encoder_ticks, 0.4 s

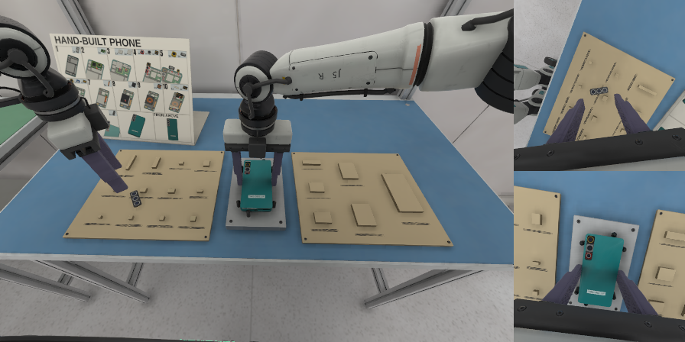R joints 104 6 -111 81 -72 73 -111, 468 13 46, 0 1 -100, 2 -100 -1, 74. L joints 99 65 -94 108 -85 93 -13, 429 326 98, 0 0 -100, 82 57 0, 63. Torso joints 378. Base. Head 2 50. Camera 147 3 455, 65 2 -76, 3 -100 0
3235,2115,784,2974,1228,2879,787,74,3177,2793,984,3279,1082,3110,1904,63,378,0,0,2048,2071,2612

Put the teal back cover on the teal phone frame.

3231,2114,782,2973,1225,2876,788,89,3177,2793,984,3279,1082,3110,1904,63,378,0,0,2048,2071,2612
